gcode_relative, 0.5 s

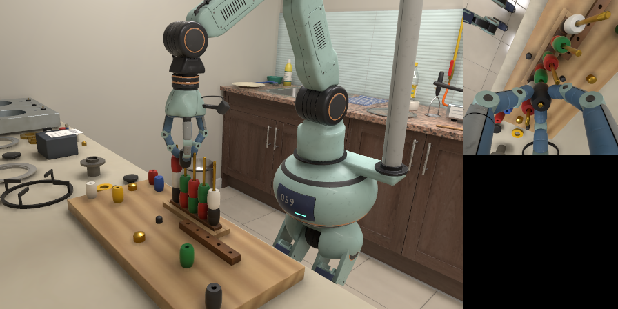R 448 -36 186, 0 0 -100, 100 0 0, 22, tips 0 -19 146, 17 9 146, -16 9 146. Base. Camera 908 625 450, -64 -70 -31, -74 67 4

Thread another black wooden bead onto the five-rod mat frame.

G91 G1 X4.5 Y-7.0 Z31.1 A0.0 B0.0 C0.0 S27.0
M100 (thumb) 0.0 -11.8 3.9
M100 (index) 14.3 8.9 6.2
M100 (middle) -14.6 7.9 6.1
